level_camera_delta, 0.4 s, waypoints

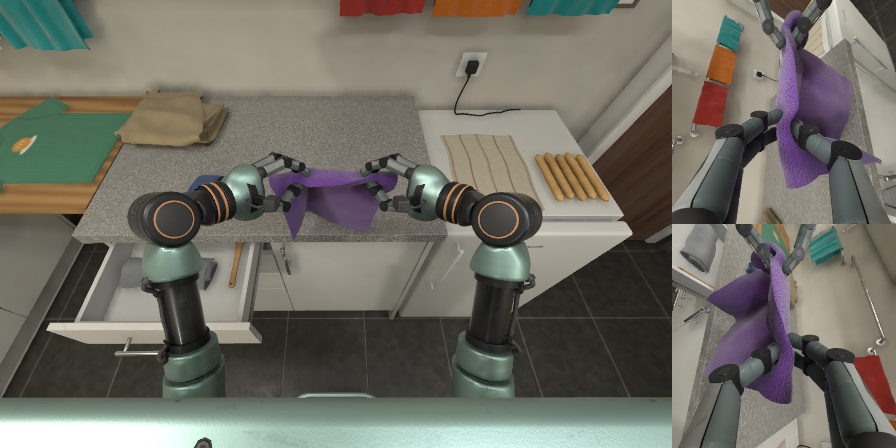R 67 411 376, -68 37 64, 1 -87 50, 4, tips 0 -11 145, 12 10 148, -12 11 147. L -69 409 376, 65 38 66, -1 87 -50, 5, tips 0 13 145, 12 -8 148, -12 -11 147. Base. Head 0 56. Camera 829, 0 83 56, 100 0 0

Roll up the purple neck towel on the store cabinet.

R500507498498500500496t500511495i500488495m500491496 L500508498498500500495t500489496i500512494m500509497 B500500500
